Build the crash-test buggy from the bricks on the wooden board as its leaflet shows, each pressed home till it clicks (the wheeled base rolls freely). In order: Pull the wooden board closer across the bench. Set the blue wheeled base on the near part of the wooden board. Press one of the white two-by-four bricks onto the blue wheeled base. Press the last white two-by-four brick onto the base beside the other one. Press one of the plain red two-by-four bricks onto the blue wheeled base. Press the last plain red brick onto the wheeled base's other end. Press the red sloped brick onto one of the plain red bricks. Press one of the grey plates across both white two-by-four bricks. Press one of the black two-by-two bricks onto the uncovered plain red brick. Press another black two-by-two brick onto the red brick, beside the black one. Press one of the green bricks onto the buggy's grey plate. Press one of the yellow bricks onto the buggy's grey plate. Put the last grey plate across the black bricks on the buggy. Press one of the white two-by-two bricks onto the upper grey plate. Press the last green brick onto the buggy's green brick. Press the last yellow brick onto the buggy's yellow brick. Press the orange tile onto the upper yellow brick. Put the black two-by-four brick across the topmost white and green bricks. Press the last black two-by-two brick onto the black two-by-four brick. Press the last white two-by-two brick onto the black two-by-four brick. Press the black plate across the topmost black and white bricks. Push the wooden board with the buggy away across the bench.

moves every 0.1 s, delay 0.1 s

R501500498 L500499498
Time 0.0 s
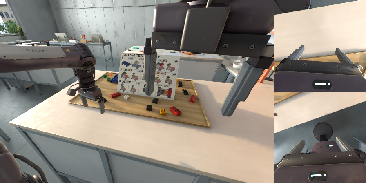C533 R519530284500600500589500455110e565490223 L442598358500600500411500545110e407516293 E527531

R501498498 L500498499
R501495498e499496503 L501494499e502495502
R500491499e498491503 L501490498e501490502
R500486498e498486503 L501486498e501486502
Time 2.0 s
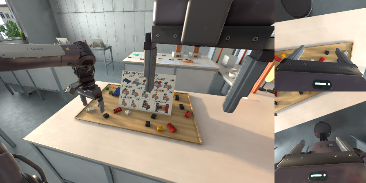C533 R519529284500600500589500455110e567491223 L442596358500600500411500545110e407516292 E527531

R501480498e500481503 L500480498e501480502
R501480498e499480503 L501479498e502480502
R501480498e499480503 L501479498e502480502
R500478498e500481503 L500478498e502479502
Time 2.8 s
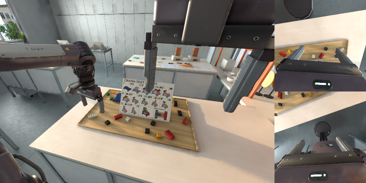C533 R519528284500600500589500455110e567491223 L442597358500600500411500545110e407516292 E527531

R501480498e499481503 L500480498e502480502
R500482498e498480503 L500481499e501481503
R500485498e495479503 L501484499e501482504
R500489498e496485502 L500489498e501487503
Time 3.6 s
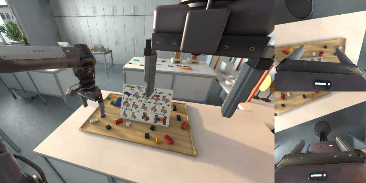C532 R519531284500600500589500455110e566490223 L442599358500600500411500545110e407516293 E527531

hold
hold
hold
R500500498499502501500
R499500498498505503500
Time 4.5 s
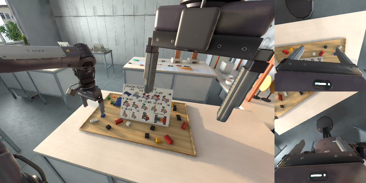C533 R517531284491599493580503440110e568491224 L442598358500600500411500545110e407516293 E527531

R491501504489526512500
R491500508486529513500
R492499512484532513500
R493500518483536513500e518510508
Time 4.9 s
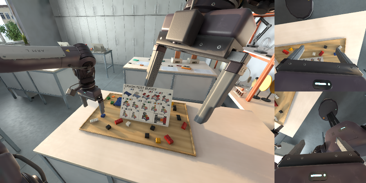C532 R513531288468593482548500412110e575494228 L442598358500600500411500545110e407516293 E527531

R495501524481539513500e519511506
R499503529479541513500e522514509
R505506535477543513500e523516510
R511510541475545512500e523518509
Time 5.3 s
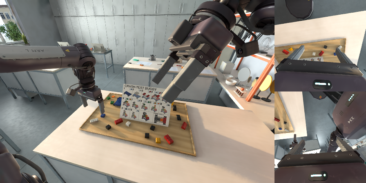C533 R511532300440578483493473404110e583499231 L442598358500600500411500545110e406516292 E527531

R519517546474547511500e523519508
R527524548473548509500e523520507
R536532548472548508500e523522506
R547542545472548507500e522523505
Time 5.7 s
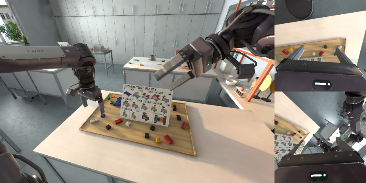C533 R520542321423564503444436448110e594507233 L442598358500600500411500545110e406516292 E527531

R558552540472548505500e521523503
R568560533472548503500e521524502
R576568524473548501500e520525500
R583574512474546498500e519525499
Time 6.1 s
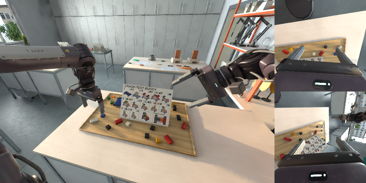C533 R547566338431566530439425527110e604518234 L442598358500600500411500545110e406516292 E527531

R587577497475544495500e518525497
R588578482476542493500e516524496
R585576468476538491500e514522495
R579569457477534490500e512521496
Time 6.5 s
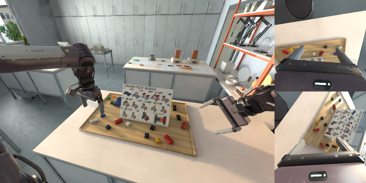C533 R584600335460584537472450582110e612528231 L441598358500600500411500545110e406516292 E527531

R572562449478530489500e511520495
R562553446480525489500e509518496
R551543446482521490500e507515496
R541534449484517491500e505512497
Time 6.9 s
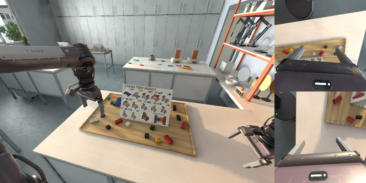C533 R613626314486597519507481598110e617537228 L441598358500600500411500545110e405516292 E527531

R532526455486513492500e503510499
R524518465489509493500e502508501
R516511475493506495500
R508505486496503498500
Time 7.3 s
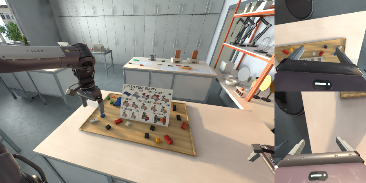C532 R626637297499600502524498597110e620542225 L441598358500600500411500545110e405516292 E527531

R502502494
hold
hold
hold
hold
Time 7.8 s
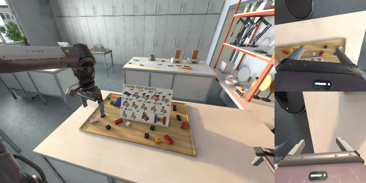C533 R628638295500600500525500597110e620543225 L441599358500600500411500545110e405516292 E527531

hold
R500498498
R500498497
hold
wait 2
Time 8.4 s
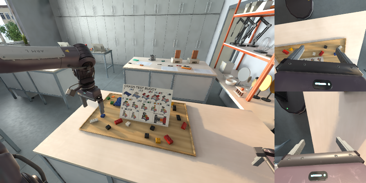C533 R628638294500600500525500597110e620542224 L441598358500600500411500545110e405516292 E527531

hold
L498499498
L495500498
L491501497501499499500
L488501497501498498500
L486502496500498498500
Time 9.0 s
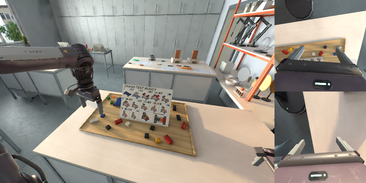C533 R628638294500600500525500597110e620542224 L439599357500600500411500545110e403517291 E527531

L484504496500498498500e493504495
L484506495501498497500e491506493
L484508494501498496500e488509492
L483510492500498496500
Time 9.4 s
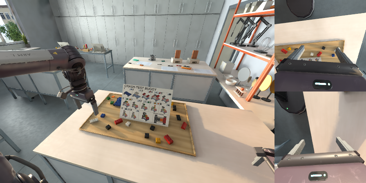C533 R628637294500600500525500597110e620542224 L433601356504600501409504542110e399520288 E527531

L484513491500499495500
L487517490499500495500
L491520489499500494500
L495522489499501494500e486523496
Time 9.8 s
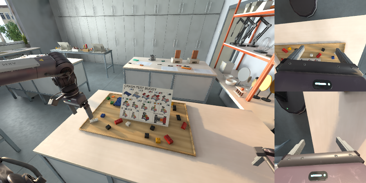C532 R628637294500600500525500597110e621542224 L427607353512599500409511541110e392526283 E527531

L500524488499502493500e486527497
L506526487499504493500e488529499
L513527487499506493500e491529502
L519527487498507492500e493531505
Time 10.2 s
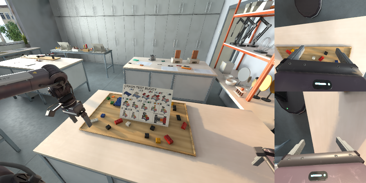C532 R628637295500600500525500597110e621542224 L426618349523597498412521543110e385537281 E527531

L525527488499508492500e496532508
L531526488499510492500e499532511
L536523488500512493500e503533515
L539521488500514494500e505531518
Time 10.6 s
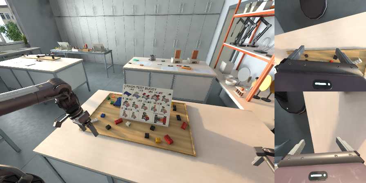C532 R628637295500600500525500597110e621542225 L437630344534594492422533553110e383549283 E527531

L543517488501516494500e510526520
L544515488502516495500e511525521
Re498500503 L543511489503517496500e514520523
L541509488503518497500e516515525
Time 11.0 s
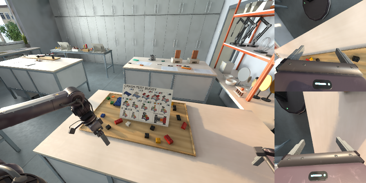C533 R628637294500600500525500597110e621542224 L455639340539591485440538570110e386561290 E527531

L544506488505521498500e521512530
L541504489506522500500e523505530
R500500499 L533502491506519501500e522500526
L528500493507518501500e521496524
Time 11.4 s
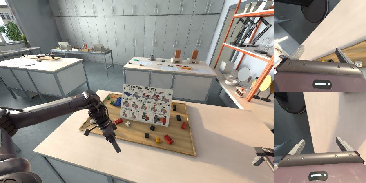C532 R628637294500600500525500597110e620542224 L472642336536591479463535586110e394565301 E527531

L522500493507518503500e522493522
L517498495507517504500e522490519
L513498497507516504500e521486518
L509497500508515505500e520484516
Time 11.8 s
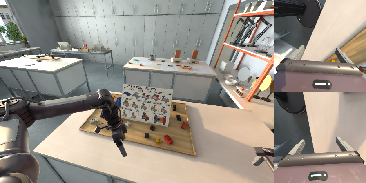C533 R627637294500600500525500597110e620542224 L483642333527594480487524596110e402562309 E527531

L505496502508514506500e520483514
L502496503507512506500e519483512
L499496505507511506500e515482509
L497496505507510505500e516484507
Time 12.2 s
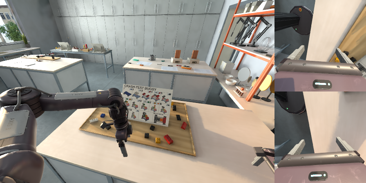C533 R627638294500600500525500597110e620542224 L485641335515598486507513599110e409555315 E527531

L496495505507508505500e513485505
L496494506506507505500e514485505
L495495506505506505500e512487504
L495496505504504504500e510489503
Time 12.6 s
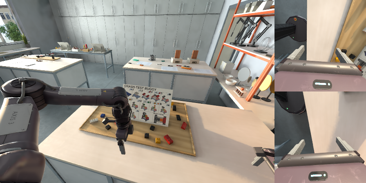C533 R627638294500600500525500597110e620542224 L484639338506600495520504598110e414548317 E527531

L496496504503503503500e508491502
L497497503502503502500e507493502
L498498501
L499498500501500501500
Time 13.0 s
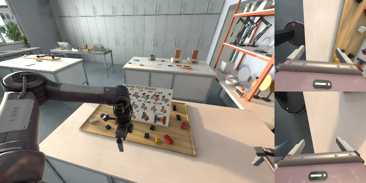C533 R627637294500600500525500597110e620542224 L482638340500600499525501597110e416544317 E527531

hold
hold
L499500498
E499500
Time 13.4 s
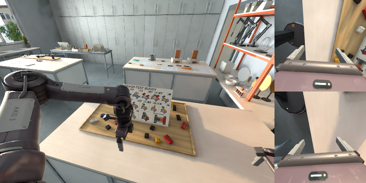C533 R627638294500600500525500597110e620542224 L482638340500600500525500597110e417543317 E527531

E486509
E459527
E426548
E401564
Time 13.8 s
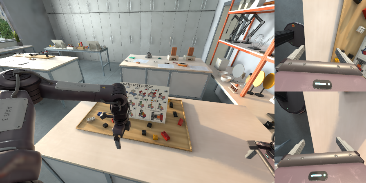C535 R623637302500600500519500598110e620541232 L476637339500600500519500598110e411542312 E523533

E393569
E405561
E434542
hold
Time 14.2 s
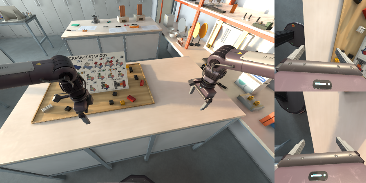C551 R579630349500600500477500597110e606534284 L430630321500600500477500597110e383536270 E499549

hold
hold
hold
hold
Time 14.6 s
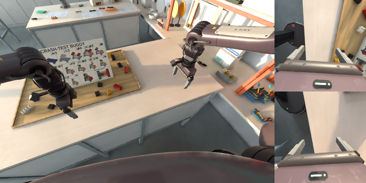C555 R564628359500600500465500594110e598532297 L419628313500600500465500594110e378534257 E492554

L500499499
hold
B500503500
B501511500
B502521501
B503531501
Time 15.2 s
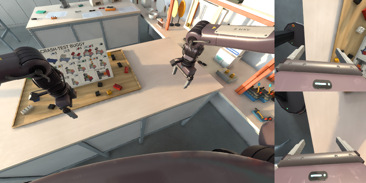C555 R563628359499600500465500594110e596532297 L418628313499600500465500594110e377534256 E492554

B504539502
B504547502
B505553502
B505557502
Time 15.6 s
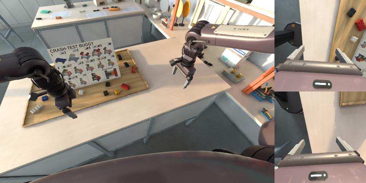C555 R563628359500600500465500594110e597532297 L418628313500600500465500594110e377534256 E492554

B505559502
B505560502
B506560502
B505557502
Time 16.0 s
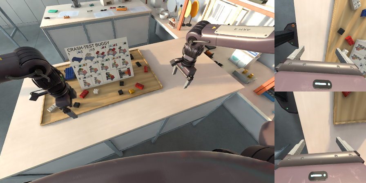C555 R564628359500600500465500594110e598532297 L419628313500600500465500594110e378534257 E492554

B505553502
B504548502
B504542502
B503534501
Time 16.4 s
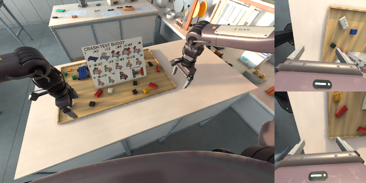C555 R564628359500600500465500594110e599532297 L419628313500600500465500594110e379534256 E492554

B502525501
B501515501
hold
hold
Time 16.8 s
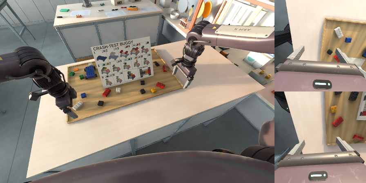C555 R565628359500600500465500594110e600532297 L420628313500600500465500594110e380534257 E492554

hold
hold
hold
hold
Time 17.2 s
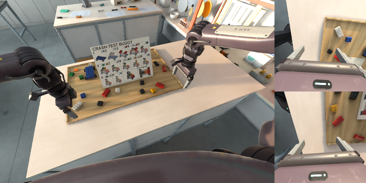C555 R563628359499600500465500594110e597532297 L418628313499600500465500594110e377534256 E492554

hold
hold
hold
R501501499500500500460 L502500499500500500460
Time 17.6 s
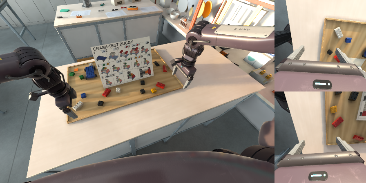C555 R564628359500600500465500594110e598532297 L419628313500600500465500594110e378534257 E492554

R501509502500500500460 L508506503500500500460
R501518507500500500460 L516514507500500500460
R501530512e489523513 L525523513500500500460
R502538515501500500460e485526515 L531528517500500500460
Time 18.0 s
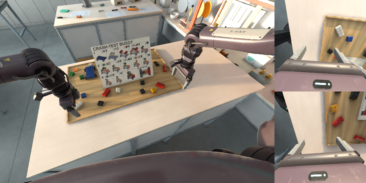C555 R564632361500600499465501594108e596535300 L422631315500600500465500594090e380535261 E492554

R503542516501501500460e482528515 L535531518501500500460
R502539516501501500460e482531515 L536531517501501500461
R502533511501500500466 L535530515
R502526508 L533529515
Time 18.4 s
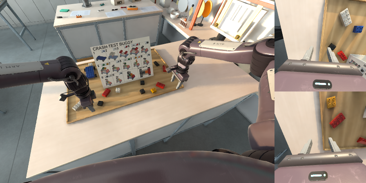C555 R564650368500600500466500594050e590547304 L436645322499600499466500594040e391540276 E492554

R501518506 L528526513
R499511503 L523521511
R499504501 L516514507501500499500
L510508504
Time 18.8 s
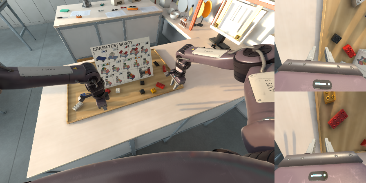C555 R565659371500600500466500594030e585554307 L449657329499600499466500594030e403548286 E492554

L504504501
hold
R499499498
hold
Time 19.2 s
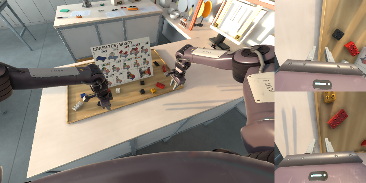C555 R565660371500600500466500594030e585554307 L452660330500600500466500594030e406550288 E492554

hold
hold
L499499498
R499498498 L498498497
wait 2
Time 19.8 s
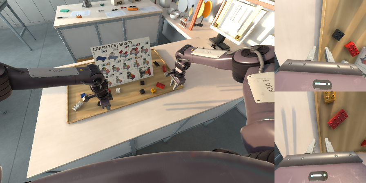C555 R565660371500600500466500594030e584554307 L452660330500600500466500594030e405550287 E492554

R499499498
hold
R500504498 L500504499
R500511497 L500512499
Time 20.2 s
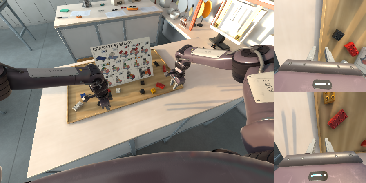C555 R565660371500600500466499594030e584554307 L452660330500600500466500594030e405550287 E492554

R500516496 L500517499
R500517497 L500518499e509509505
R500515498 L500516499
R499512498 L500512499
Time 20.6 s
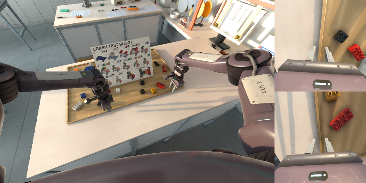C555 R565667371500600500466500594030e583557307 L452667330500600500466500594030e407553288 E492554

R499507498500501500470 L499508498500500500470
L499504498
R500500498
hold
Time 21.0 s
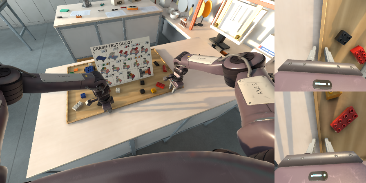C555 R565670371500600500466500594028e582560308 L452670330500600500466500594021e408555289 E492554

hold
hold
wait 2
R500500496 L501500496
R501499492 L502500493
